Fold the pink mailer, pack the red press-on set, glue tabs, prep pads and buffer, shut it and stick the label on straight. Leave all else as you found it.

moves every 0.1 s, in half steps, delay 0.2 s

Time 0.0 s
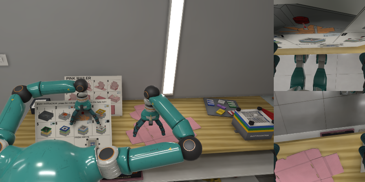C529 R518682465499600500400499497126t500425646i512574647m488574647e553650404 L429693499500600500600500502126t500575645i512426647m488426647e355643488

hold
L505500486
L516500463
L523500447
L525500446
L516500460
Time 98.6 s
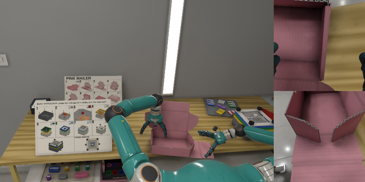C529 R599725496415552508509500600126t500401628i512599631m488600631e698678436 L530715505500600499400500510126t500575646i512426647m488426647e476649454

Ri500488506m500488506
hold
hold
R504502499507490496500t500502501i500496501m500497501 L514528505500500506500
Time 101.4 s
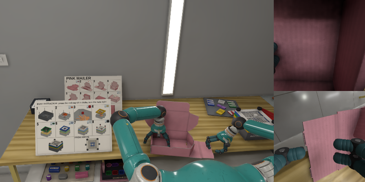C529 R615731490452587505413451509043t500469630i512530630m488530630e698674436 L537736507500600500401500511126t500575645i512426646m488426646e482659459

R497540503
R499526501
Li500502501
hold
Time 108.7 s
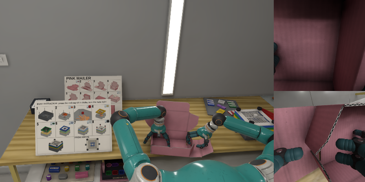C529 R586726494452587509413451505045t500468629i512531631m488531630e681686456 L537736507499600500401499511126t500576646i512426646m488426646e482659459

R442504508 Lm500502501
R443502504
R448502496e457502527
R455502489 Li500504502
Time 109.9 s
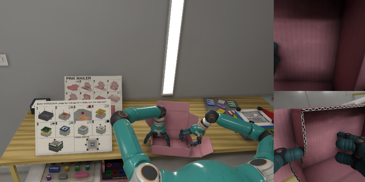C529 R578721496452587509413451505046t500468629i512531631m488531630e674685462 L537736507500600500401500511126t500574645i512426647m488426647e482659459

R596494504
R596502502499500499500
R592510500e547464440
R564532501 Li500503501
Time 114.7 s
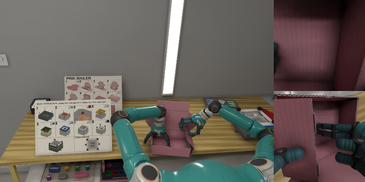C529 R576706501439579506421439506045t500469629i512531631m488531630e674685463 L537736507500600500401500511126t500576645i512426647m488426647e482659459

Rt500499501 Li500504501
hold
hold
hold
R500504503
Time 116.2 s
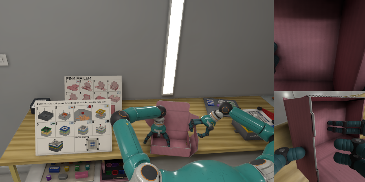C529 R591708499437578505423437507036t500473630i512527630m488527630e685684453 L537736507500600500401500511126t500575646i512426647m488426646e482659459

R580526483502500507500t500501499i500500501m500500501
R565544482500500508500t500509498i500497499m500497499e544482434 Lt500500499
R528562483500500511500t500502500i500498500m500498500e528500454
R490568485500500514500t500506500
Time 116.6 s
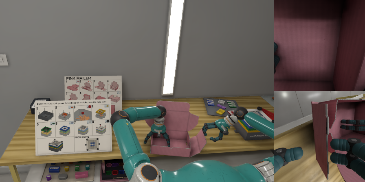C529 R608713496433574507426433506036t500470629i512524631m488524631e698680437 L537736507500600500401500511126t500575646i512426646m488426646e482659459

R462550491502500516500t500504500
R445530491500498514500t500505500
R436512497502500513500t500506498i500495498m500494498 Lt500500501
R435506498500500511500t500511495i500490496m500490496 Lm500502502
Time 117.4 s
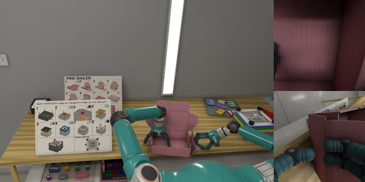C529 R588723493422563507438422506010t500485625i512513627m488513627e692693442 L537736507500600500401499511126t500575646i512426646m488426647e482659459

R458496506497500466500i500508503m500508503 Lm500503501
R466502506497500458500i500508504m500509504
R476508505495500451500m500508504 Li500503502m500502500
R489512503495502448500i500505503
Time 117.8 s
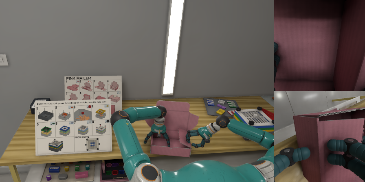C529 R579722493439579505422438506027t500478629i512522630m488522630e681690456 L537736507500600500401500511126t500575646i512427647m488426647e482659459

R494516503495502448500i500502502
R496520504495500448500t500502500i500501501m500501500
R497526506495500453500t500504499i500496498m500496498 Li500503501
R500534506495500462500t500505499i500495498m500495497
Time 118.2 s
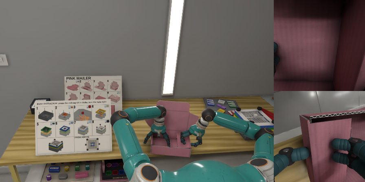C529 R578725493473596503404473508032t500477629i512525632m488526632e664684469 L537736507500600500401500511126t500575646i512426647m488426646e482659459

R502544507495500473500
R502550510497500483500i500498500
R503550511498500487500t500504499m500499500
R503544511498500490500t500505499i500498500
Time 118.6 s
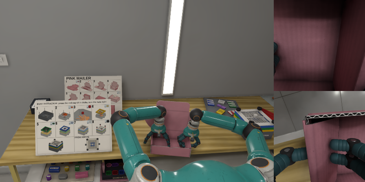C529 R578732494494600501401493508026t500478628i512522630m488522630e654684473 L537736507500600500401500510126t500575646i512426647m488426646e482659459

R503530508m500498500
R504516504499500499500i500497500e500498500
R507512504t500505500
R509512503t500505499i500496499m500497499 Lt500500499
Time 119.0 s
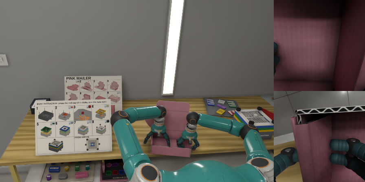C529 R579736495498600501400498508025t500480627i512522630m488522630e652686474 L537736507500600500401500510126t500575646i512426647m488426646e482659459

R511512503i500495499m500496499
Rt500505499 Li500504501
Ri500493498m500494498
Lt500500501
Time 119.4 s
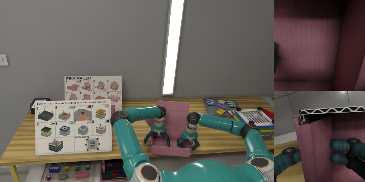C529 R579736495498600501400498508024t500481627i512523630m488523630e653685474 L537736507500600500401500510126t500575645i512426647m488426646e482659459

R510512504t500506499
hold
Rt500506498i500491497m500492497 Li500504502
Lm500503502
Lm500504502
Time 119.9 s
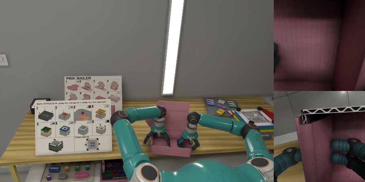C529 R579736495498600501400498508023t500482627i512523630m488523630e653685474 L537736507500600500401500510126t500576645i512426646m488426646e482659459

Rt500507497i500490496m500491497
hold
hold
Rt500508497i500489496m500490497
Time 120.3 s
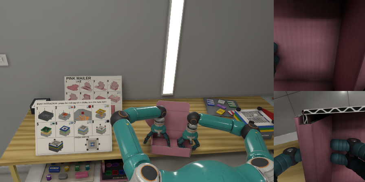C529 R579736495498600501400498508023t500483627i512523630m488522630e653685473 L537736507500600500401500510126t500575646i512426646m488426647e482659459

hold
Rt500509496i500488495m500489496 Lt500499500i500505502
hold
hold
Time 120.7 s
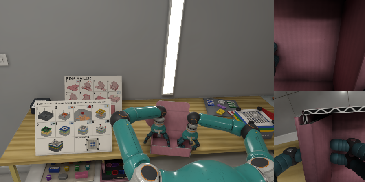C529 R579736495498600501400498508022t500483627i512522630m488522630e653685473 L537736507500600500401500510126t500575646i512426646m488426647e482659459

Rt500510495i500488495m500489495
hold
Rt500511494i500487494m500488495
hold
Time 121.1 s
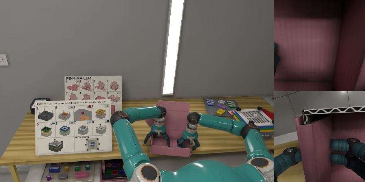C529 R579736495498600501400498508022t500483627i512522630m488522630e653685473 L537736507500600500401500510126t500575645i512426646m488426647e482659459

Rt500513494i500485494m500487495 Li500505503
hold
Rt500514494i500486494m500487495 Lm500504501
Lt500501500m500504501
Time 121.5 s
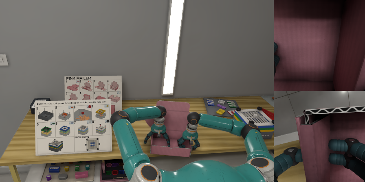C529 R580736495498600501400498508018t500484627i512519629m488519629e653685473 L537736507500600500401500510126t500575645i512426647m488426647e482659459

Rt500514493i500487494m500488495
Rt500514493i500488494m500489495 Li500504501
Rt500514494i500488495m500490496
Rt500514494i500490496m500491497 Lt500499500i500503501
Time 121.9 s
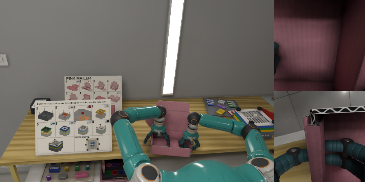C529 R581737495499600501400499509007t500488625i512513627m488513628e653685473 L537735507500600500401500510126t500576645i512427648m488427647e482659459

R496506504i500489495 Li500503501
Rt500515493m500490496 Lm500503501
Rt500515492m500490495 Lm500502501
hold
Rm500490494 Li500503501
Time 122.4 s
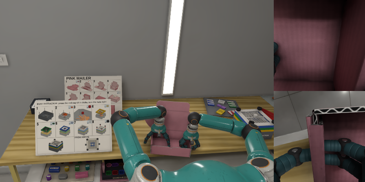C529 R581736495499600501400499508004t500489626i512511628m488511629e654685473 L537736507500600500401500510126t500575645i512426646m488426646e482659459

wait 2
Rt500509495i500493496m500494496 Lt500499501
Rt500502499i500499499m500499499
Rt500499500i500501500m500501500
Rt500498500i500503500m500503500
Rt500497500i500504500m500504500 Li500503502
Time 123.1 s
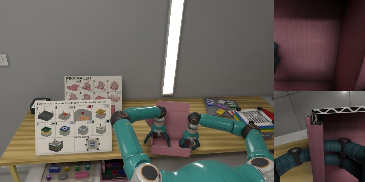C529 R581737495499600501400499508006t500488626i512511628m488511629e654685473 L537736507500600500401500510126t500575646i512426646m488426646e482659459

Rt500494502i500506501m500506501
Rt500493503i500506501m500506501 Lm500503502
Rt500493504i500504501
Ri500503501m500503501
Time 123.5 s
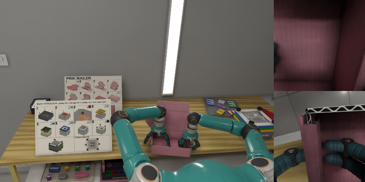C529 R580737496498600501400498508015t500483626i512516629m488516629e653685473 L537736507499600500401499510126t500575646i512425647m488425646e482659459

Rt500499501
R501492504i500501501 Lt500500499
R502468510 Li500504501m500504501
R503446514
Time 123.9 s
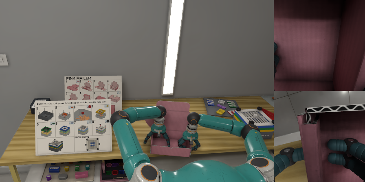C529 R580737495498600500400498508024t500478629i512519630m488520630e653685473 L537736507499600500401499510126t500575646i512426647m488425647e482659459

R503432517
R507434518
R520450517
R527474512 Li500504502
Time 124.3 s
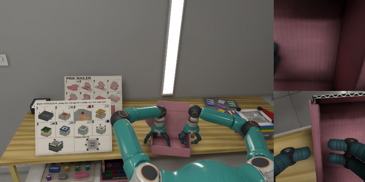C529 R581724498498600500400498508024t500479629i512520630m488520630e653680474 L537736507500600500401500511126t500575645i512426646m488426647e482659459

R521502507
R510522504 Lt500500501
R503526503
R501526501
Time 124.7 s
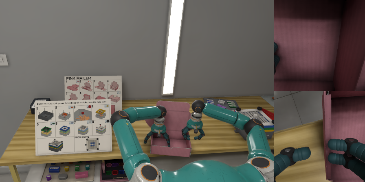C529 R585721500498600500400498508023t500479629i512519630m488519630e655677473 L537736507500600500401500511126t500575645i512426646m488426646e482659459

R503534503m500502502
R504536501i500502503
Ri500503505m500504505
Ri500505506m500505506 Lm500504502
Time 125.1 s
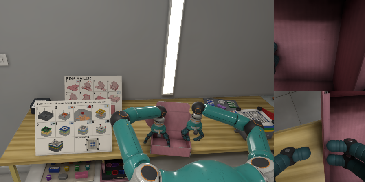C529 R584722500496600501400496508021t500479629i512517626m488517626e656678473 L537736507499600500401499510126t500575646i512426646m488426646e482659459

Ri500505507m500506507
Ri500506508m500506508
R507522501i500507509m500507508
R509502503i500507509m500508509
R500490500i500508509m500508508
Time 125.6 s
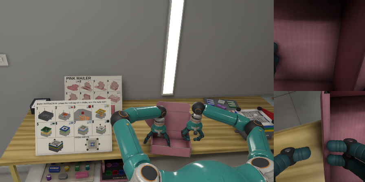C529 R584722500496600501400496508021t500479629i512518627m488517627e656678473 L537736506499600500401499510126t500575646i512426646m488426647e482659459

R480492495
R469502489 Li500505502
R479520490i500497496m500497497
R493536493i500495494m500495495e497510500 L499510499t500499499
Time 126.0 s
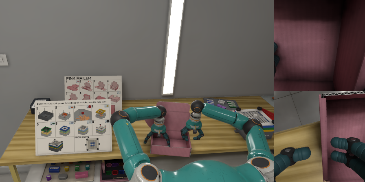C529 R582720498498600500400498508029t500479629i512525637m488525636e653677474 L537736507500600500401500510126t500575646i512426646m488426647e482659459

R500544494 L494480497m500505501
R501536493t500504501i500492498m500492498 L487444496i500508501m500509501
R500520494t500503500i500494499m500494499 L480412489500500503500t500501500i500511499m500511499
Ri500495500m500494500 L469404481499500496500m500509499e461448468
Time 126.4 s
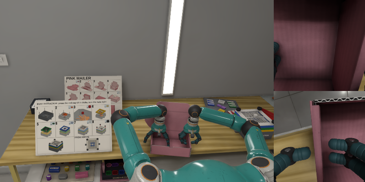C529 R581727497498600500400498509024t500479629i512520631m488521631e653679474 L536733506497600500401497510126t500574645i512429648m488429648e482658459

Rt500502500i500495500m500494500 L449416472498500493500i500508499m500509499
Rt500503500i500495500m500495500 L435434473i500510499m500510499
Rt500503500i500495500m500494500 L429454475i500511500m500511500
R503500508500498500500t500504500i500495500m500494500 L442474480i500512500m500512500
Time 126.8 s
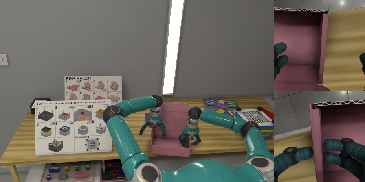C529 R581729497498600500400498508012t500483630i512513631m488512631e653681474 L525712501500600500401500510115t500575645i512443647m488444647e470647450

R512500528500494500500t500504500i500495500m500497500 L469490489i500512500m500512500
R520498551500490500500t500499500i500495500m500500499 Lt500492502i500503500m500503500
R526500568500486500500t500502498i500498498m500496497 Lt500497500i500501500m500501500
R526500576500486500500t500506496i500496497m500493496 Lt500490500i500504500m500503500
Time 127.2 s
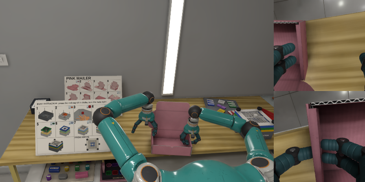C529 R583728502498600500400498504007t500485630i512509632m488510632e653681474 L517708498500600499401500510101t500574646i512455647m488456647e464646445

R528500577500486500500t500511494i500495496m500490495 Lt500486499
R526500573501486499500 Lt500483500i500504500
R522502563501486499500i500494497m500490495 Lt500484499
R516502546500490500500t500506497i500496498m500494497 Lt500486500
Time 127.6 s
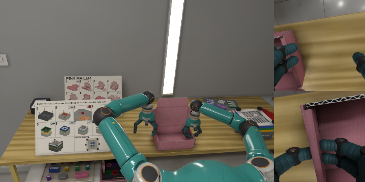C529 R589728519498600500400498493005t500486629i512507630m488509631e650680475 L517708499499600499401500510083t500558646i512459647m488458647e465646446

R507500524t500501500i500499500m500499500 Lt500489500
R502500507t500499500i500501500m500501500 Lt500496500i500505499m500505499
R500500500501500499500t500497500i500503500m500503500 Lt500501500i500501500m500501500
Rt500496499i500504499m500504499 Lt500499500i500501500m500501500
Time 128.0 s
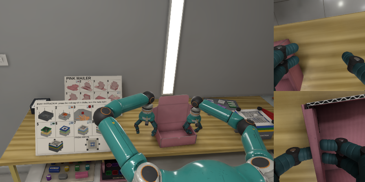C529 R591728526498600500401498489007t500485630i512508631m488510631e648679476 L517708499499600499401500510068t500544646i512460646m488460646e465646446

Rt500494500i500509499m500508499 Lt500497500i500498501m500498501
Rt500493500i500511500m500510500 Li500498500m500498500
Rt500496500 Lm500499500
Rt500499500m500504500
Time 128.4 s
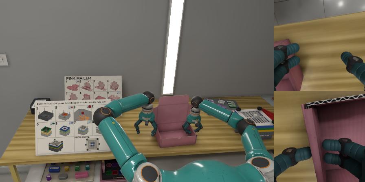C529 R591728525498600500401498489020t500479630i512516630m488517631e648679476 L517708499499600499401500510066t500543646i512460647m488460647e465646446

hold
hold
hold
R500492500
R500468500
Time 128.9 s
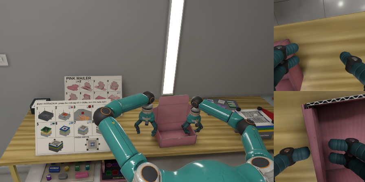C529 R591728525498600500401498489025t500478630i512521630m488521631e648679476 L517708499499600499401500510066t500542646i512459646m488459647e465646446

R501446499500500503500t500494500i500506500m500506500e501468501
R507434496500500506500t500488501i500512501m500512501
R515432490500500508500
R525438486497500514500
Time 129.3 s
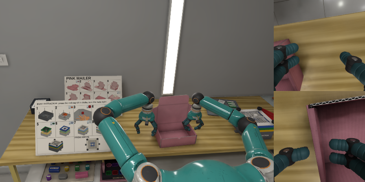C529 R591718525496600500401497489035t500473630i512525631m488525631e649674476 L517708499500600499401500510066t500542646i512459646m488459647e465646446

R525454486497500514500i500503501
R514478491
hold
hold
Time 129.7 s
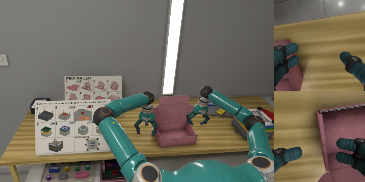C529 R595708522488599500401488488049t500466630i512533632m488532632e655671473 L518708498499600499401500510066t500542646i512459646m488459647e465646446

hold
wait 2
R500498500
hold
hold
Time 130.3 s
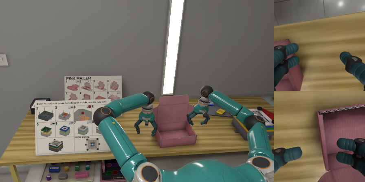C529 R595708522488599499401488489049t500466631i512533632m488532632e655671473 L517708499499600499401500510066t500542646i512459646m488459647e465646446

R501500499
hold
hold
Rt500497504i500504503m500504504
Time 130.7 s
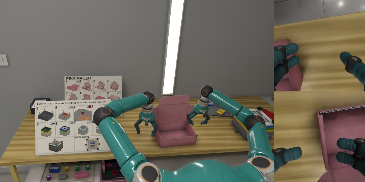C529 R595708522488599499401488489049t500466631i512533632m488532632e655671473 L517708499499600499401500510066t500542646i512459646m488459647e465646446

Rt500488511i500515511m500515512
Rt500475515i500529515m500530515
Rt500469512i500533511m500533511
Rt500475505i500521505m500521504
Rt500482500i500513500m500513500
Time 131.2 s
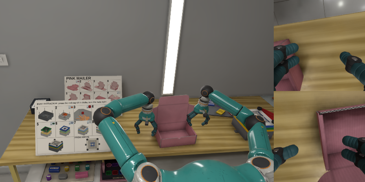C529 R595708522488599499401488489077t500454641i512548643m488548643e655671473 L517709499499600499401500510066t500542646i512459646m488459647e465646446

Rt500491498
hold
Rt500502500i500498500m500498500
R516502498500514500500t500511500i500489500m500489500
